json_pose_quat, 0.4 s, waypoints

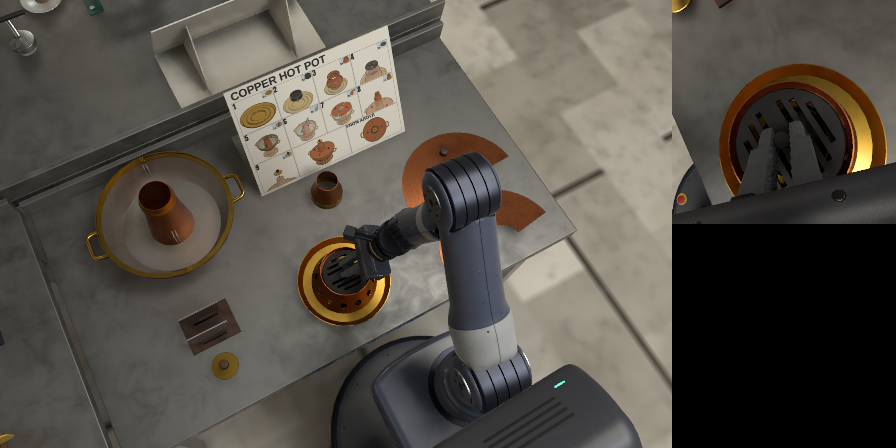R 406 96 853, 14 52 -84, 96 -27 0, 13. Base. Camera 56 339 2195, 32 -19 -93, -45 -89 3
{"arm": {"position": [0.406, 0.096, 0.853], "rotation": [0.171, -0.765, -0.580, -0.223], "gripper": 0.013}, "base": [0.000, 0.000, 0.000]}

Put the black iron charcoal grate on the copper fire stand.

{"arm": {"position": [0.405, 0.096, 0.847], "rotation": [0.169, -0.764, -0.580, -0.227], "gripper": 0.000}}
